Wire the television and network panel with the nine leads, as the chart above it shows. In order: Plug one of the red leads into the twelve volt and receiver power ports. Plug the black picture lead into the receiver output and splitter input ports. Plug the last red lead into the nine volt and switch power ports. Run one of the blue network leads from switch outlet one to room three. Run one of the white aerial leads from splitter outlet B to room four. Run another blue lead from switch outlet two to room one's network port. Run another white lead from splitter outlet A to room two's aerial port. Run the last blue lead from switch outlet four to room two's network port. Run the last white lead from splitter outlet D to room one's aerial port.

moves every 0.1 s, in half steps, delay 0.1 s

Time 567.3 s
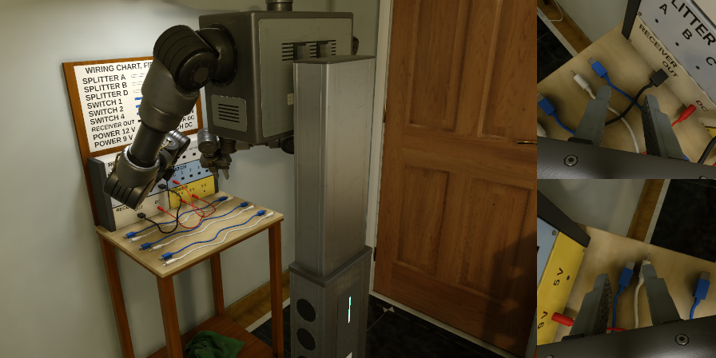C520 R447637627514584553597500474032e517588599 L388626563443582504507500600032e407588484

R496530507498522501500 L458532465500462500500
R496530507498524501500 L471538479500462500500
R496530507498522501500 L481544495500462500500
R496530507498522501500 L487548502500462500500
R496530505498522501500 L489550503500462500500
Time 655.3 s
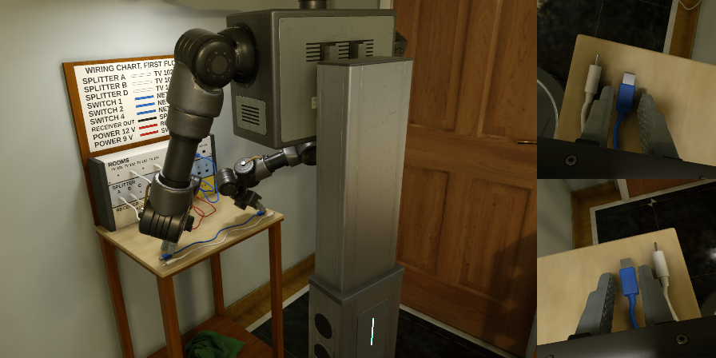C520 R486657593548571551573500431025e531588565 L415657519468588466428500569025e435600460

R500510500 L500510500
R500510500 L498512499498500501500
R500510500 L500512500498500501500
R500510500 L500510500498500501500
R500508500 L501506498
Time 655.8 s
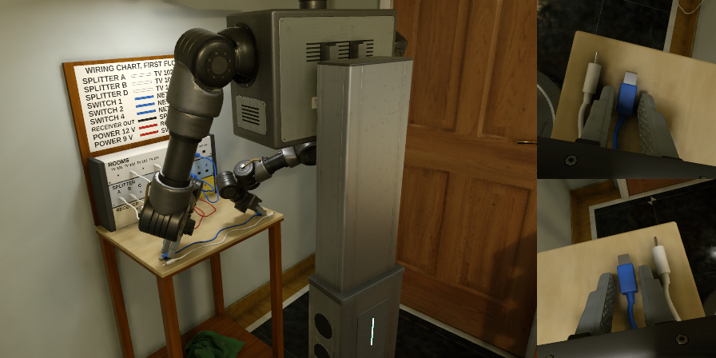C520 R486660593548571551573500431025e530588564 L415660519466587464428500569025e435599462

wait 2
L500500500
hold
R500500500500500500475 L500500500500500500475
hold
L500500500
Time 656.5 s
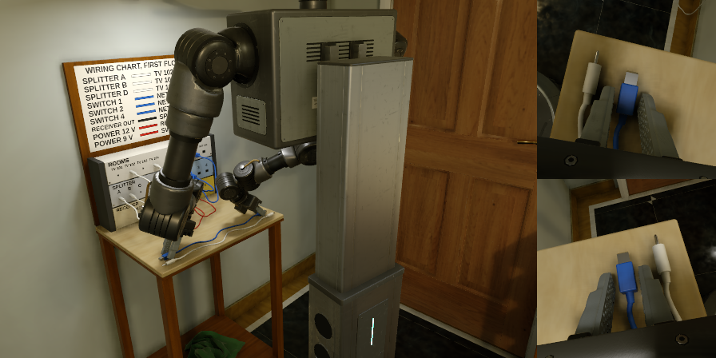C520 R486661593548571551573500431025e529588564 L415661519466587464428500569021e435599462

hold
hold
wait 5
R500494500498498499500 L500494500
R500488500498496501500 L500486500500502500500
R497478503495490505500 L497476503499506502500
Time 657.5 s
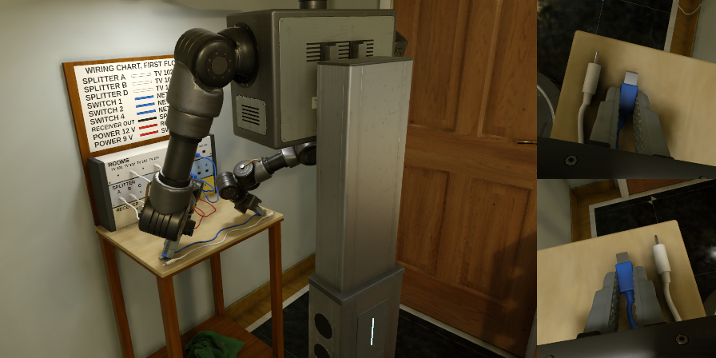C520 R485660593548571551573500432015e529588564 L415660519466587464428500569015e435599462

R493468504492484506500 L496468505499510502500
R487460509493476504500 L492460512500518500500
R482456513493470502500 L489456516500526500500
R479452517495466503500 L486456521500532500500
R476452518495464503500 L483456522500538500500
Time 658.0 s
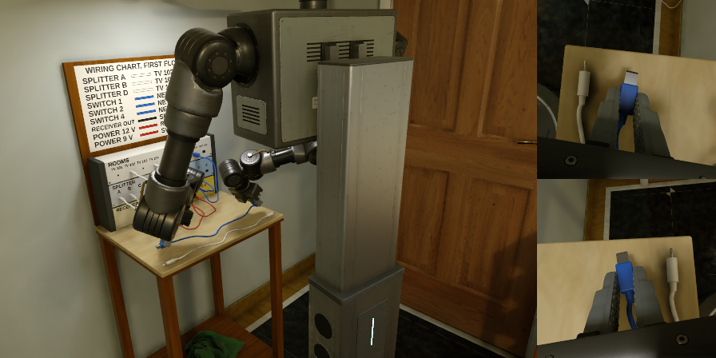C520 R482650595534576555585499448015e538590570 L413651521460587470439500580015e432598461

R474452518495462503500 L483454524500540500500
R474452518496462501500 L485454523500538500500
R476452518496462501500 L485454523500538500500e479490494
R475454516496462501500 L485456525500538500500
R475454516496462501500 L483458524500538500500
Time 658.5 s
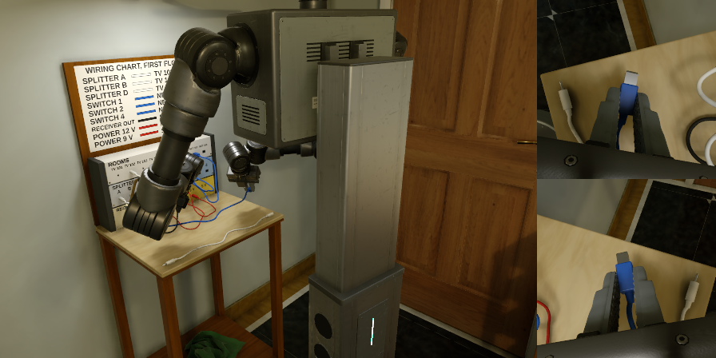C520 R476637600513579559598499480015e544589576 L409639528452587486471500596015e427596459

R475454516495460503500 L485456525500538500500
R473454521497460503500 L489456530499538502500
R470454525499462502500 L492456537499538502500
R464454531503462503500 L494456550501538502500
R461456537505462504500 L495456561501540502500
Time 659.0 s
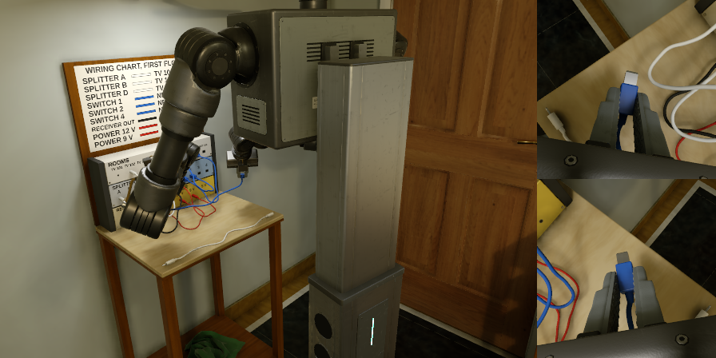C520 R468625605490581558599501516015e548588580 L405627536450586503506500600015e426596459

R459458540507462504500 L499456570501540504500
R459456542507462504500 L502456580503538505500
R459458540509462505500 L504458580503538505500
R457458540509462507500e507468541 L504458580503538503500
R457458540507462506500e505466541 L504456580503538503500
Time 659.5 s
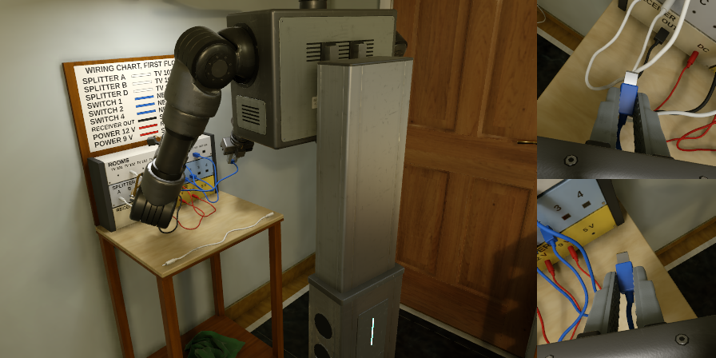C520 R457614616467576556587501549015e549582589 L406616555451584522540500592015e427595470

R459464540507464506500e504462543 L506456581503538505500
R462482537507470504500 L506462574503534505500
R465510534505476504500 L505468564503530505500
R469542529503484503500 L502476544501522502500
R471568527501490502500 L501484527502514501500
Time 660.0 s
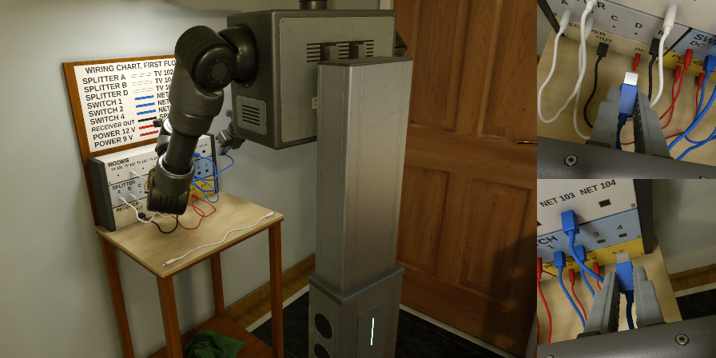C520 R447611626450572549571501570015e549572600 L407606575457582537566500575015e432594484

R470580527 L501492511
R469580529 L501498502
R470568527
R472552525
R480534519
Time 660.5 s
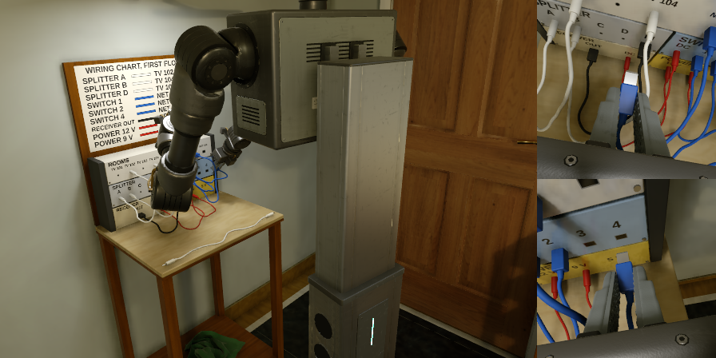C520 R439629633448571548569501573015e542569599 L407605577459582539569500573015e434594487

R488522513
R495510505
hold
R499500498 L501500498
hold
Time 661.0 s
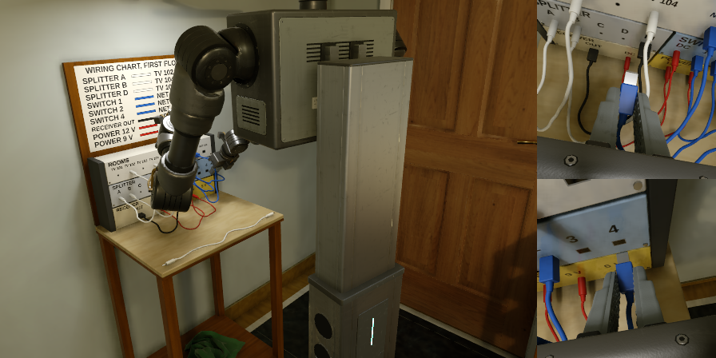C520 R437633636448571548569501572015e537568597 L407605577459582539569500573015e434594487

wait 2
L500498500
R500500500
R497500503
R494500507501500498500
R491500508 L500500500
R491500508
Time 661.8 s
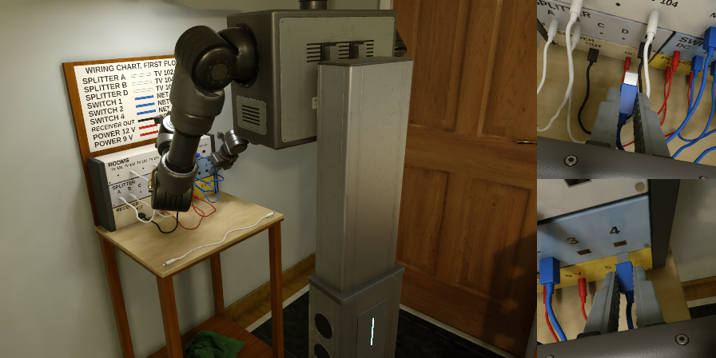C520 R436633636449571548569501572015e535568596 L407605577459582539569500573015e434594487

R493500509
R494500507
R494500507
R491500508
R491500508
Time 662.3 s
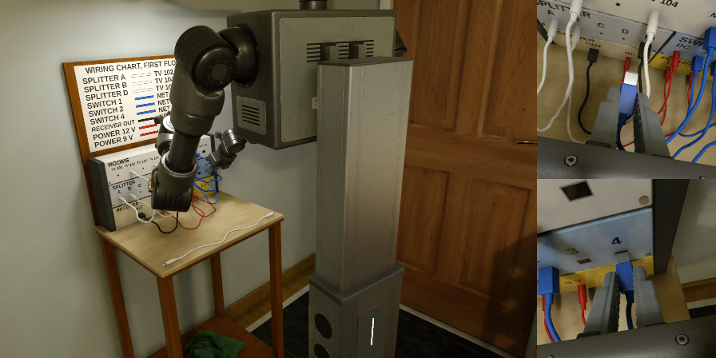C520 R434634638449571548569501572015e532567596 L407605577459582539569500573015e434594487

R491500510
R489500509502500501500
R487500511
R488500511
R485500515
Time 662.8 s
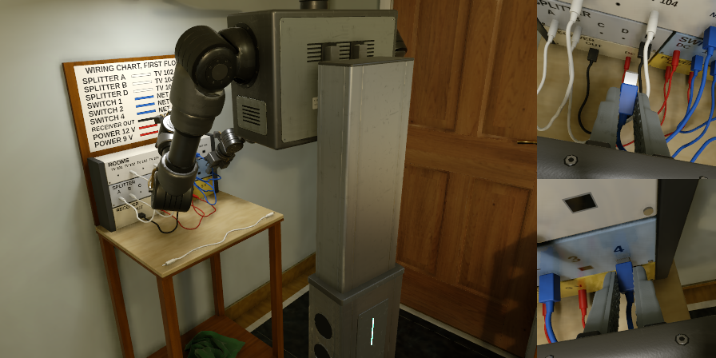C520 R432633639449571548569500573015e529566595 L407605577459582540569500573015e434594487

R483500516 L496502501
R481500517
R497504503500500500500 L497502503
R497502503
hold
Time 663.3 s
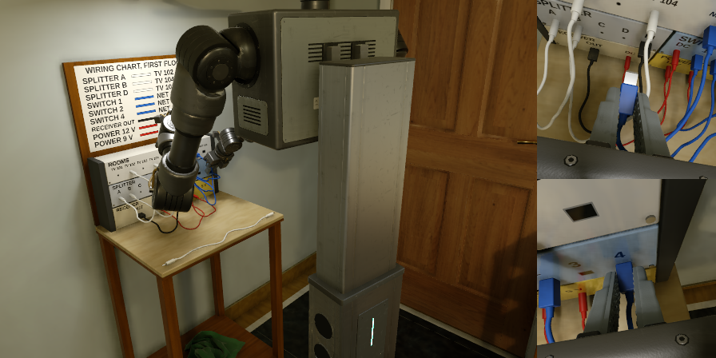C520 R431633640449572548569500573015e527565594 L408604576459582540569500573015e434594487

hold
hold
hold
R498500499
R501500498
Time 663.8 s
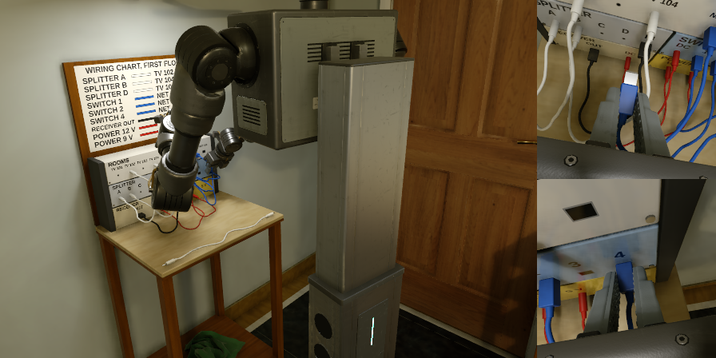C520 R431633640449571548569500573015e528565594 L407605577459582540569500573015e434594487

hold
hold
R501500498500500500500 L501500498
hold
hold
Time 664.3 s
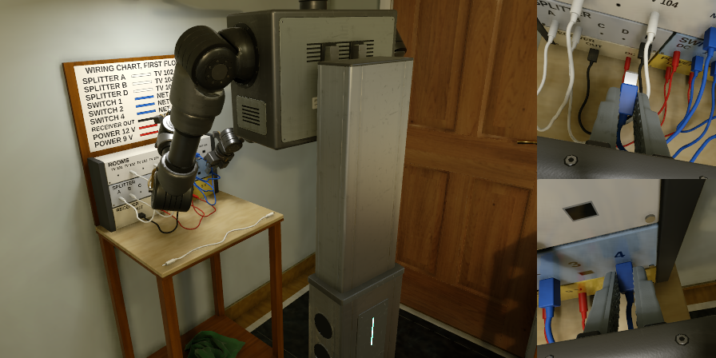C520 R431633640449571548569500573015e528565595 L407605577459582539569500573015e434594487

R501500496500500500512
hold
hold
hold
hold
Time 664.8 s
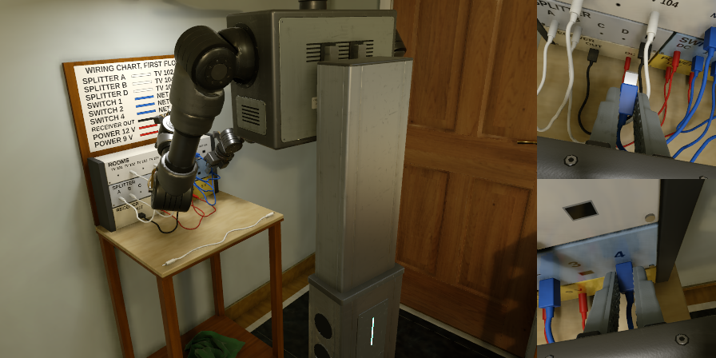C520 R431633640449571549569500572015e529565595 L407605577459582539569500573015e434594487

hold
hold
R502496501
R504488499
R513476491 L506500508
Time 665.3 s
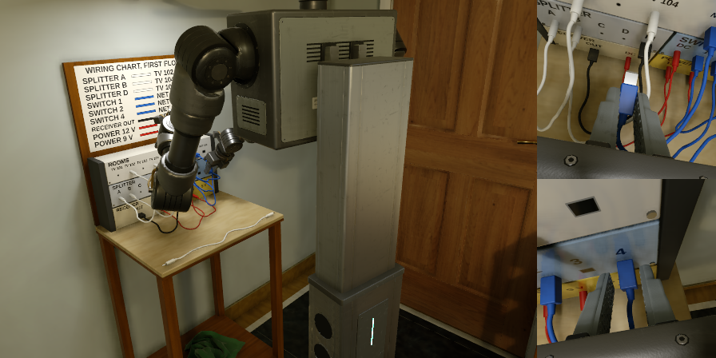C520 R432633640449571548569500573027e529565595 L407605577459582539569500573015e434594487

R520462481 L514498516
R531446471 L526496532499500498500
R539434465 L536496548497500497500
R544426463 L550498564495500496500
R546426461498502499500 L556496574495500496500
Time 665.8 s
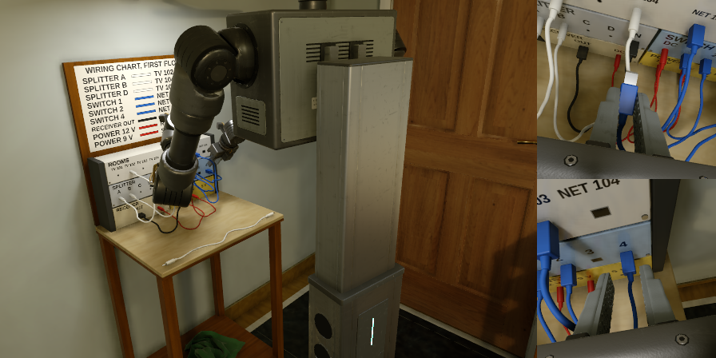C520 R438622634449571549569500573027e541566601 L412605583460583538569500573015e434592493

R546438469497506497500 L559496577495502495500
R546450484493510496500 L555498576497502495500
R545470502490516493500 L541504570497500495500
R546486519488524492500e487526471 L521510564
R546502528484528489500 L498518558499500498500
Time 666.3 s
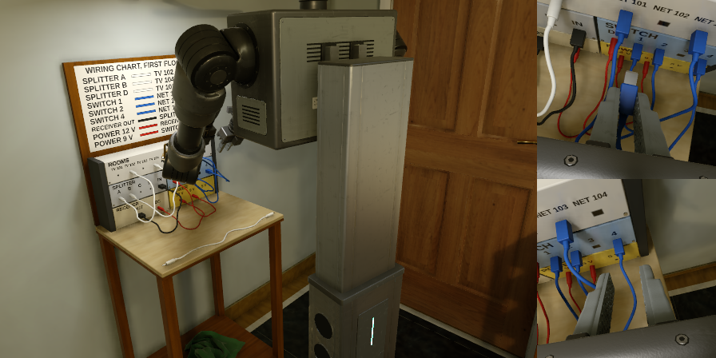C520 R450607628454574549574501568027e548569602 L425605602463586535569501573015e437582511

R546510534484530489500 L478524548
R546510534485532487500 L468526539
R546510534483532487500e457514467 L466526532
R542508528484528489500e458514463 L473518523
R539510524486524490500e468512468 L481512515
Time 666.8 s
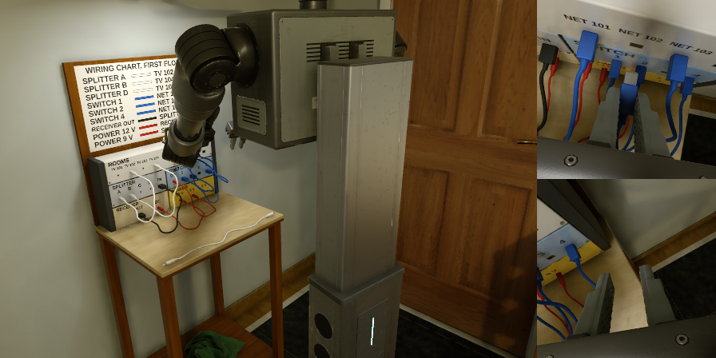C520 R463608637474584547589502545027e541574594 L421611615463587534568501573015e436573520

R529508516490518493500e477508477 L491506508
R520506510493514494500e485504485
R512504503497508497500e492504491
Re497502497
R500500500
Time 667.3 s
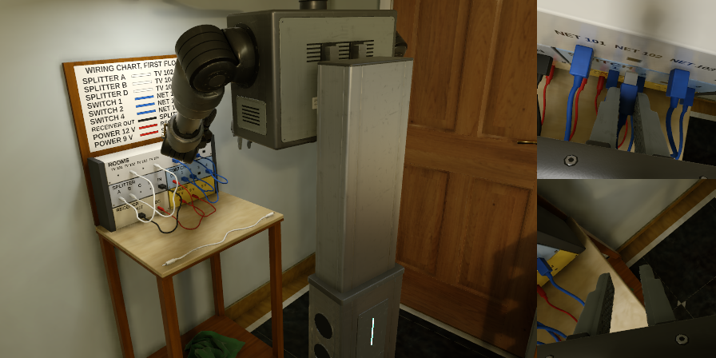C520 R469610641485589543595500532027e536576589 L418612617464587534569500573015e435571522

hold
hold
L500500500
L497502503
L494502507
L491500508500502500500
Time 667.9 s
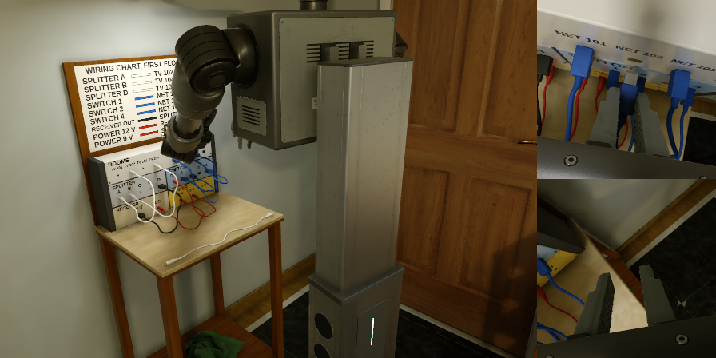C520 R469610641485589543595500532027e536576589 L418613617464587534569500573015e435571522

L492500506
L492500506
L491500508
L491498508
L494498507
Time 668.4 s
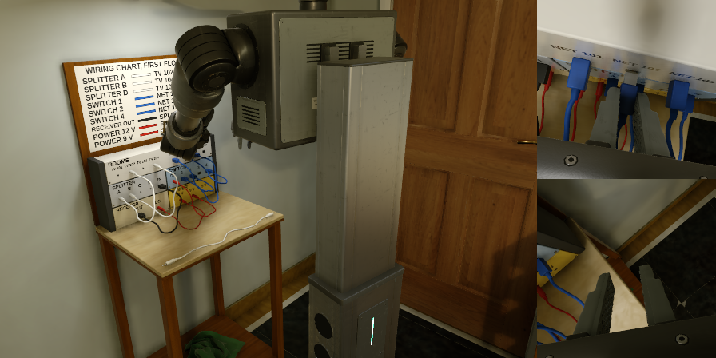C520 R469610641485589543595500532027e536576589 L416613619464587534569500572015e434569524

L491500508
L489500509
L489500509
L489500509
L486500513
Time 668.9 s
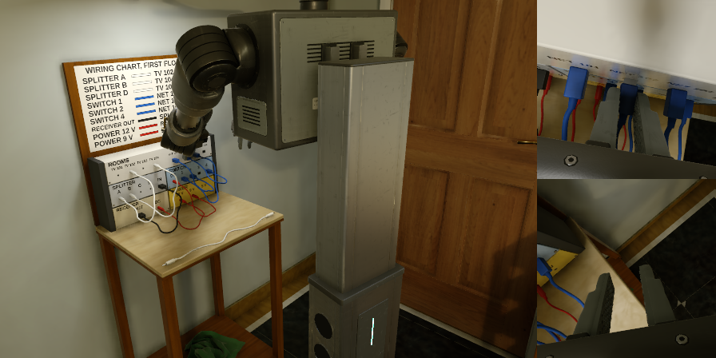C520 R470609641485589543595500532027e536576589 L415613621464587534569501572015e434567525

L484500514
L483500516
L484500514
L481500517
L478500521
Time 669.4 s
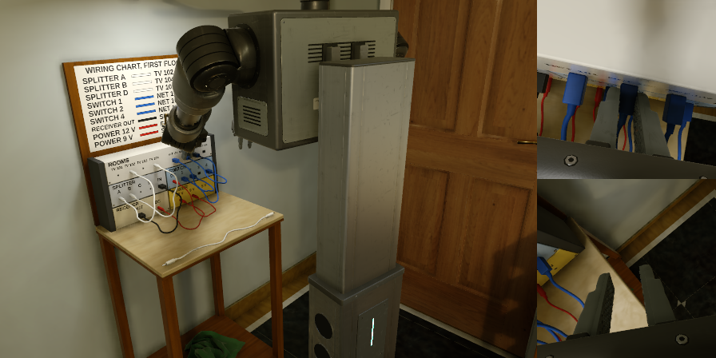C520 R470609641485589543595500532027e536576589 L414613622465587533569501572015e435564527

L495506505500500500500
hold
hold
L494506507
hold
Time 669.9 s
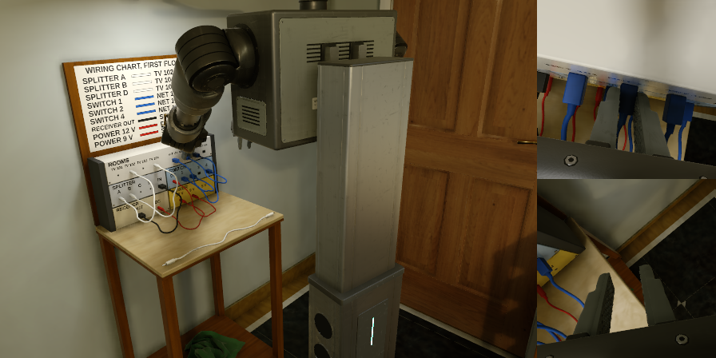C520 R469609641485589543595500532027e536576589 L414613622465588533569501572015e435565527

hold
L497506503
L499506502
L500506500
hold
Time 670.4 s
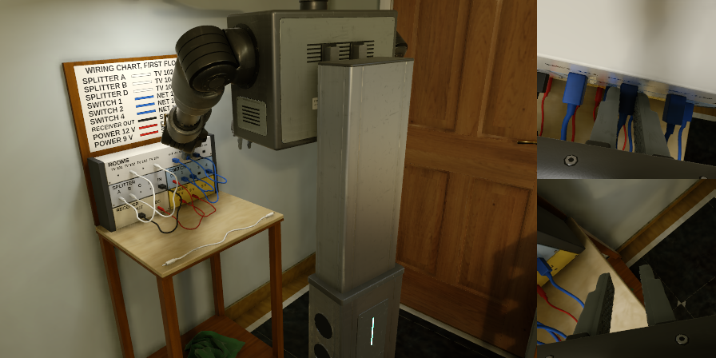C520 R469609641485589543595500532027e536576589 L414613622464587533569501572015e435565527

hold
L500500500500500500500
hold
hold
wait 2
Re502508492
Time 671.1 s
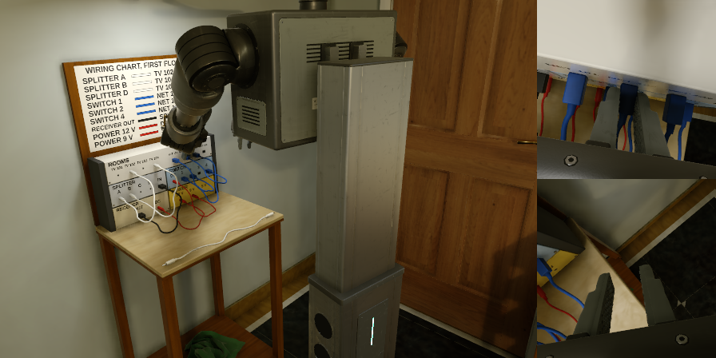C520 R469610641485589543595500532027e536576589 L414613622464587533569501572015e434565527

Re506516485
Re509520482
Re511520484
Re513518485
Re512516487
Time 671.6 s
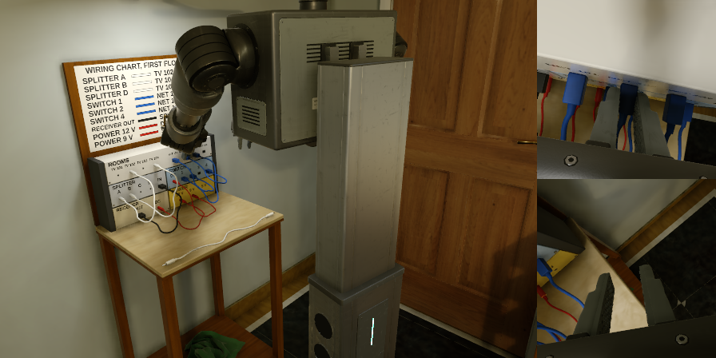C520 R469609642485589543595500531027e537580586 L414613622464587533569501572015e434565527

R501500498 L500500500500500500514
R502504492502502501500
R501506490502504501500
R502510486502504501500
R501510484502504501500
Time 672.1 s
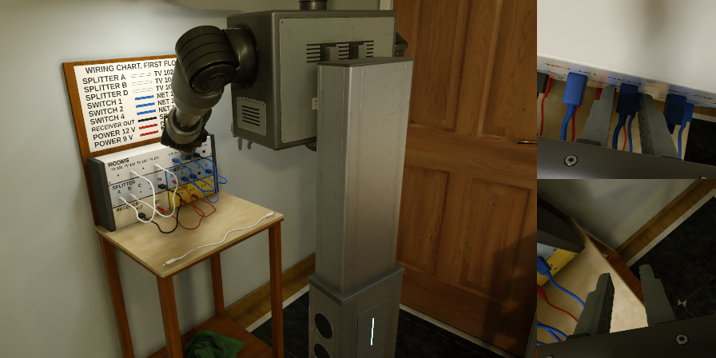C520 R470610640486589544595500530027e539583583 L414613622464587533569501572029e434565527

R503514476502506501500
R502518470504508501500
R501520467504510499500 L500500500
R502522465504510499500 L500498500
R503526461504512501500 L502494499
